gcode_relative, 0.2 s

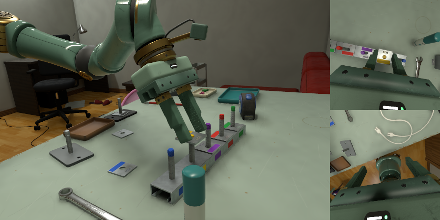R 474 -35 209, 0 0 -100, 0 -100 0, 110. L 771 258 81, 49 1 -87, 2 -100 0, 39. Camera 977 -63 241, -60 74 -31, 79 62 -6

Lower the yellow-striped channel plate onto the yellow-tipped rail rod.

T2 G91 G1 X-0.3 Y-0.4 Z-14.5 A0.0 B0.0 C0.0 S29.1
